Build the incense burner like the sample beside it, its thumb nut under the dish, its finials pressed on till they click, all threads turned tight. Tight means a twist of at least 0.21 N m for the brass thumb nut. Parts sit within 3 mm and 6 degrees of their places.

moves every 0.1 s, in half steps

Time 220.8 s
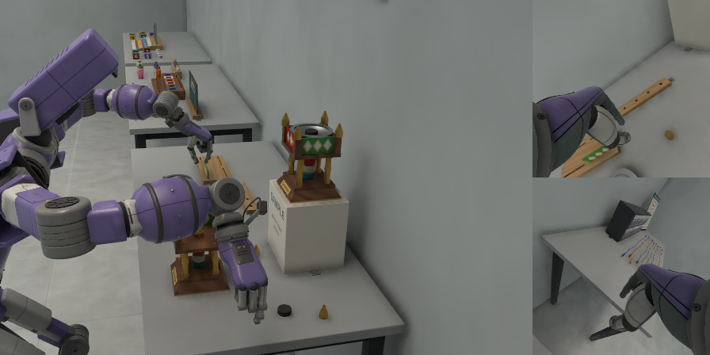C523 R495666473500600501542501409024t515520625i515574625m506543574r490540566e413620468 L447677694502600500403502476007t515469625i515437626m506456574r490460566e348629699

L501532600500500500500
L499532600499500502500
L499530600e513498501
L502530594e520500498
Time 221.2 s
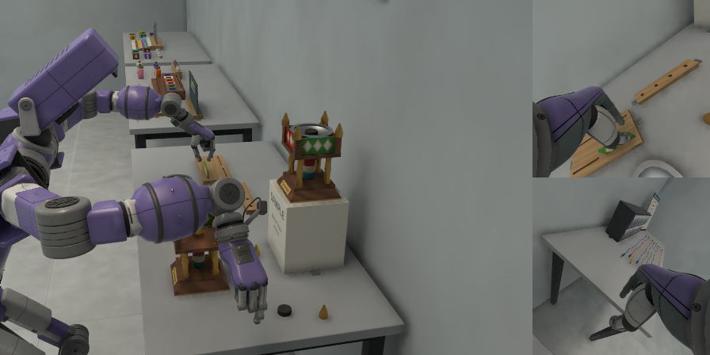C523 R495666473500600501542501409024t515520625i515574625m506543574r490540566e413620468 L447683716501600500403501476007t515469625i515437626m506456574r490460566e349630699

L503526581502500501500
L500522563
L500512541
L499506519
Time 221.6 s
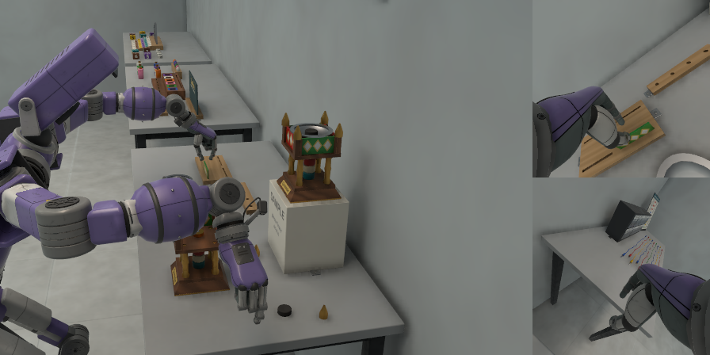C523 R495666473500600501542501409024t515520625i515574625m506543574r490540566e413620468 L447688728500600500403500476007t515469625i515437626m506456574r490460566e354632698

L500502504
hold
hold
L498510499
L498522499
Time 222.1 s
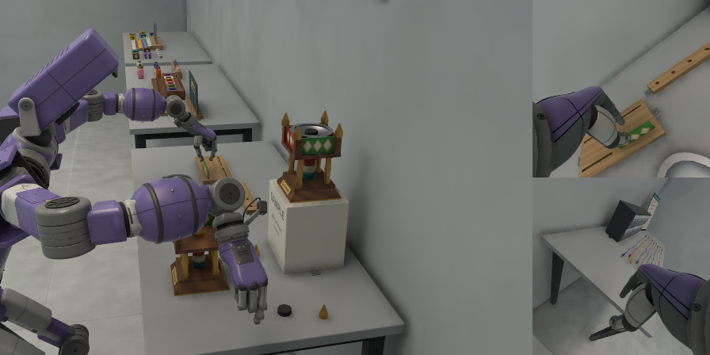C523 R495666473500600501542501409024t515520625i515574625m506543574r490540566e413620468 L447689728500600500403500476007t515469625i515437626m506456574r490460566e354632698

L498534499
L499540497
L501534498
L500524500
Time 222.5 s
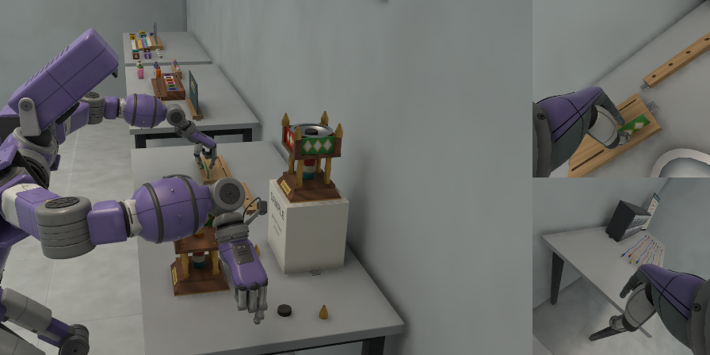C523 R495666473500600501542501409024t515520625i515574625m506543574r490540566e413620468 L447696727500600500403500476007t515469625i515437626m506456574r490460566e355634698

hold
L500504500
L500500500
hold
Lt500497500i500504500
R500502506503496499500 Lt500494500i501506500
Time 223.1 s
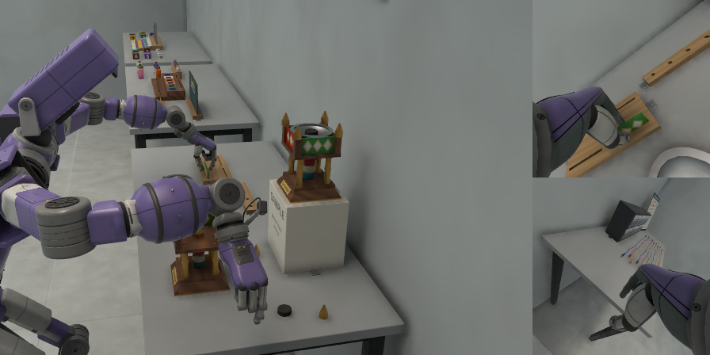C523 R495666473500600501542501409024t515520625i515574625m506543574r490540566e413620468 L447698727500600500403500476007t515469625i515437626m506456574r490460566e355635698

R500502511506490496500 Li501507500
R499504519509482495500 Lt500495500i501507500
R498506525511476494500 Lt500495500i501507500
R499508528514474493500 Lt500495500
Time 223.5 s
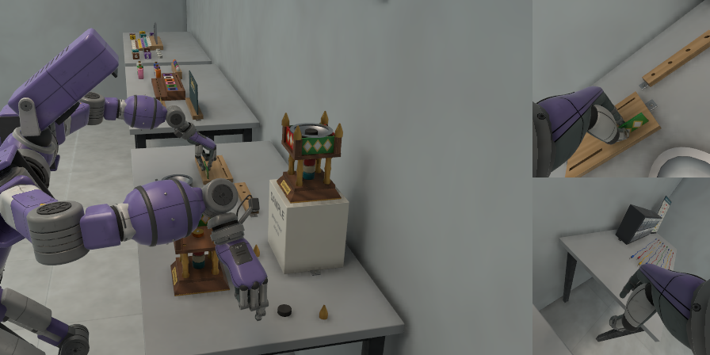C523 R495667477503600507553504415024t515520625i515574625m506543574r490540566e410622465 L447698727500600500403500476000t515462625i516446626m506456574r490460566e355635698

R499508532516472492500 Lt500497499i500505499
R501508533516470492500 Lt501493497i501508497m500500499r500500499
R501510533518470494500 L500498500t501490496i502512496m500500497r500500497
R499510532519470495500 L501484498
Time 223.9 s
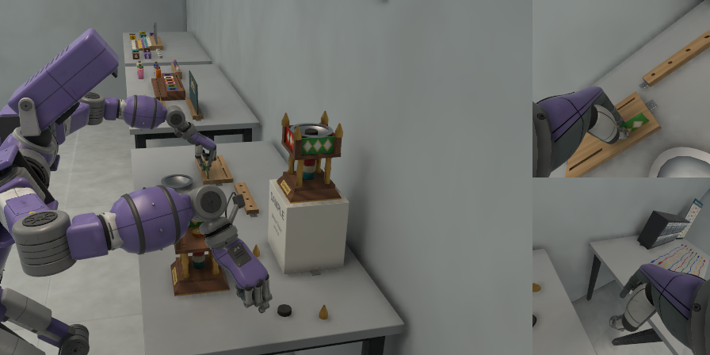C523 R495668485506598520571511430024t515520625i515574625m506543574r490540566e406625461 L447697727500600500403500476000t515462624i516447626m506456573r490460564e355635698

R500508530519472497500 L502468490500502500500m500500497r500500497
R500508530519472497500 L502454464500510500500m500500497r500500497
R501510533518470499500 L505448437500516500500m500500497
R502512531517470501500 L508448419500520500500m500500497r500500497e486480503
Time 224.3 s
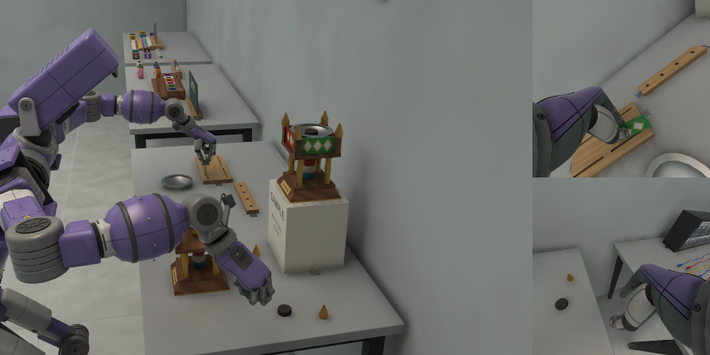C523 R495670493501594534585517450024t515520625i515574625m506543574r490540566e403627460 L447688720501600501402501482000t515461624i517447626m506456569r490460561e352633698

R502510531519470501500 L508452408498522499500
R504508532519470501500 L508456404498524499500m500500497r500499497
R503508534519470501500 L509460402500524500500
R503510534518472503500 L510462404499524497500m500500497r500499498
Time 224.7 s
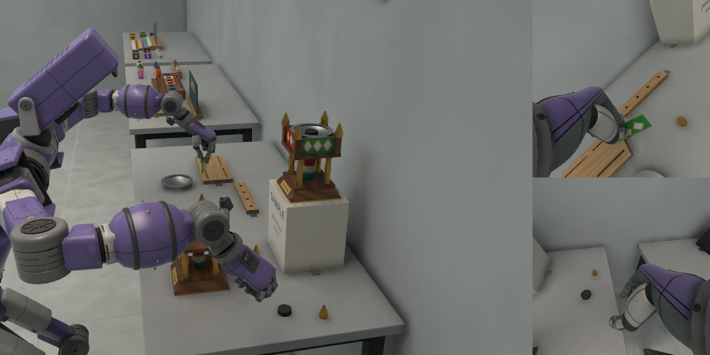C523 R495672501491588546593524473024t515520625i515574625m506543574r490540566e405627461 L449678699501600501400501499000t515461624i517447626m506456565r490459557e350630698

R504510532517472505500 L509462402499524497500
R505508530516472504500e514504508 L510464400498524499500e517484496
R504508528513476505500 L510466400498524499500m500499499r500498499e524482495
R502506520508482506500 L509468402498524499500e528484495
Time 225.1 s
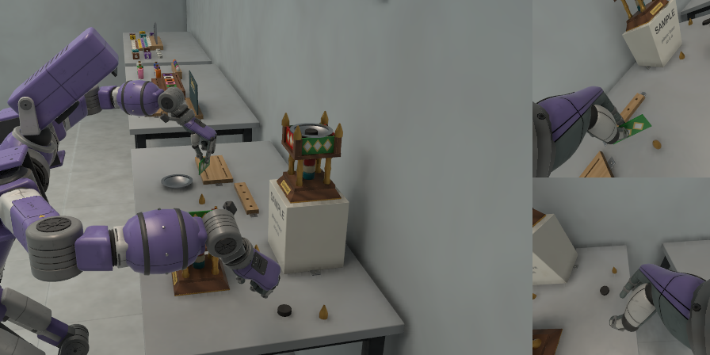C523 R496674507479582553596528494024t515520625i515574625m506543574r490540566e410628464 L451671680503600500401503515000t515461624i517447626m506456563r490458556e353627698

R501504513507488503500e513494510 L508468399498526499500e532486492
R500502506 L508468399498526499500e539486490
L508470397498526499500e542480487
R500500500 L510470400498524499500e546478484
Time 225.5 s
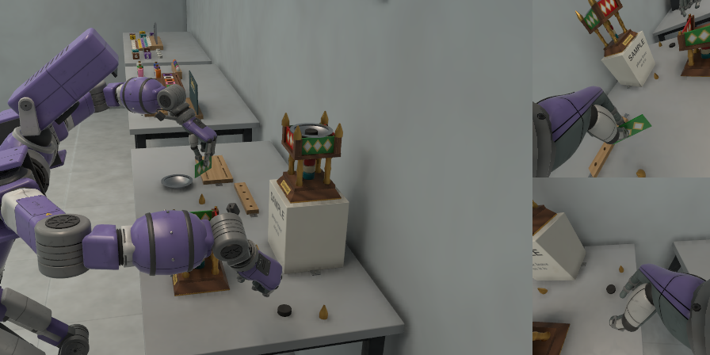C523 R496674509473580554595531502024t515520625i515574625m506543574r490540566e412628465 L453664655503600499407504536000t515461624i517447626m506455563r490457555e362623696

L510470398499524497500
L508472397499524497500
L508472397498526499500
L510476400498526499500
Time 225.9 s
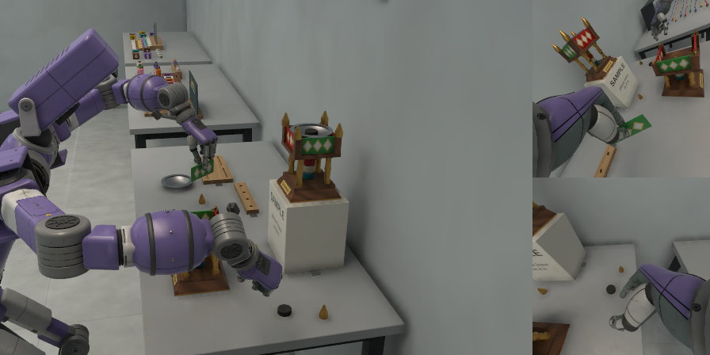C523 R496674510473580554595531502024t515520625i515574625m506543574r490540566e412628465 L454657632504600497415505553000t515461624i517447626m506455563r490457555e373619691

L510476398498526499500e561476463
L510476398498524499500
L509476395499524497500
L509480395498526499500
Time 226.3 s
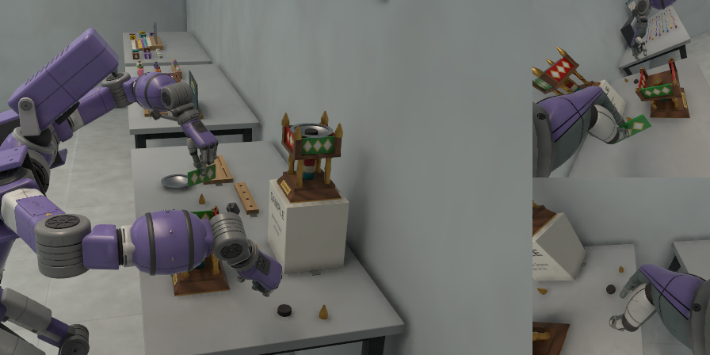C523 R496674510473580554595531502024t515520625i515574625m506543574r490540566e412628465 L456652609504600496427506568000t515461624i517447626m506455563r490457555e387615682

L508480397498526499500t502490497e557482446
L510482398498524499500
L510484398499524497500
L508488397496526498500
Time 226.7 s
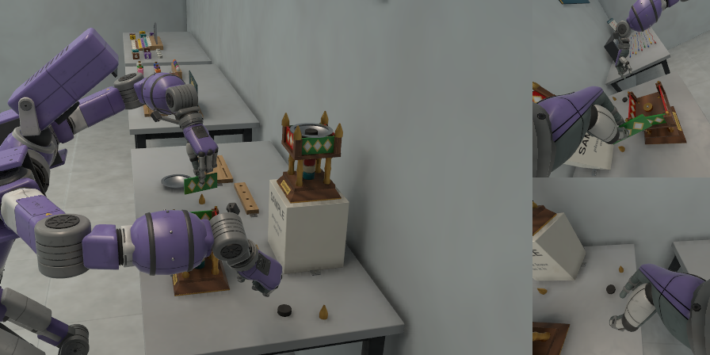C523 R496674510473580554595531502024t515520625i515574625m506543574r490540566e412628465 L458648589503600495440506580000t515461624i517447626m506455563r490457555e400612668

L507490395496526498500e550496428
L509494395498526499500
L509498395499526497500
L509512402498524499500
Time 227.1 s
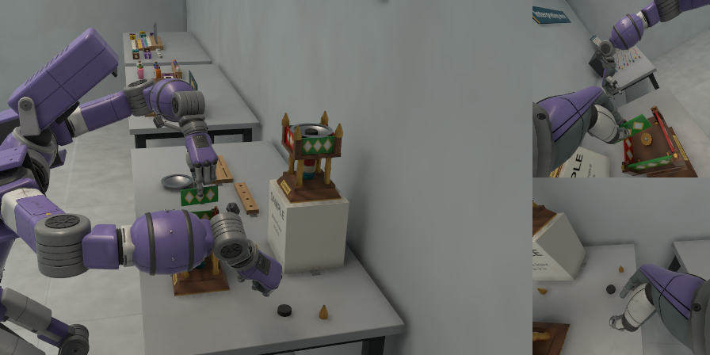C523 R496674509473580554595531502024t515520625i515574625m506543574r490540566e412628465 L460647563503600493459508591000t515461624i517447626m506455563r490457555e411613651

L507524416498520499500
L505530446498512499500e519518454
L503528473498506499500e509512480
L501516492
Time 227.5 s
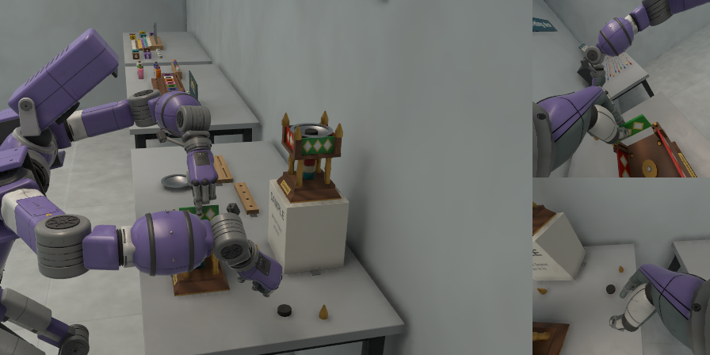C523 R496674509473580554595531502024t515520625i515574625m506543574r490540566e412628465 L461652550502600492469509595000t515461624i517447626m506455563r490457555e415617640

hold
hold
hold
L500504500501500498500
L500508500502498494500
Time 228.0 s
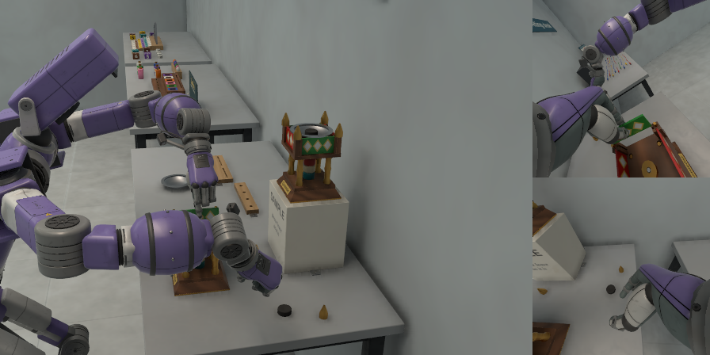C523 R496674510473580554595531502024t515520625i515574625m506543574r490540566e412628465 L461653550503600492469509595000t515461624i517447626m506455563r490457555e415617640

L499510497503498493500
L499510497503498493500
L499508497502500494500
L501506498502500496500
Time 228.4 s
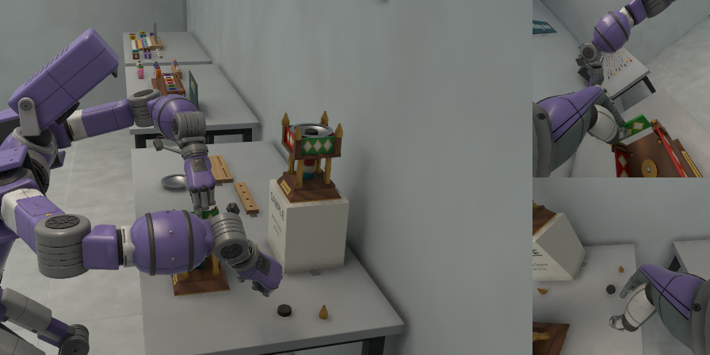C523 R496674509473580554595531502024t515520625i515574625m506543574r490540566e412628465 L461655550508599494469508595000t515461624i517447626m506455563r490457555e415616640

L500504500t503490497
L498502504
L499502502
L501502498499500497500
